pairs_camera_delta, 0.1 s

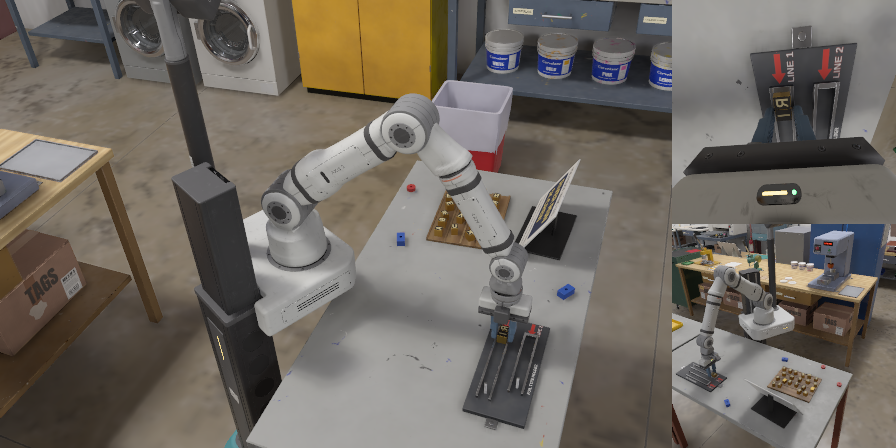R 391 258 1588, 9 79 61, 91 18 -37, 27. Base. Camera 1244, -9 -79 -61

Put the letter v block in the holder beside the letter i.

position x=-2 y=-18 z=-9 rotation rx=+0.0 ry=-0.4 rz=-0.3 | base forward=+0 left=+0 turn_left=+0.0
